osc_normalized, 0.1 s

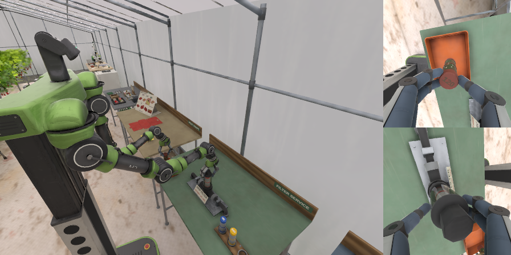R 658 2 176, -26 -2 -97, -96 -6 26, 59, tips 0 -40 145, 12 36 147, -12 35 147. L 447 362 176, -8 0 -100, 99 -6 -8, 25, tips 0 26 144, 12 -15 146, -12 -17 146. Base. Camera 250 -787 1051, 31 82 -49, 93 -37 -3

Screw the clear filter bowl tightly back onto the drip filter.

[-0.002, -0.006, 0.000, 0.000, 0.002, -0.197, 0.11, 0.000, 0.000, 0.000, 0.000, 0.025, 0.007, 0.000, -0.008, 0.000, 0.000, 0.000, 0.000, 0.000, 0.000, 0.000, 0.83, 0.000, 0.000, 0.000, 0.000, 0.000, 0.000, 0.000, 0.000, 0.000, 0.000, 0.000, 0.000]
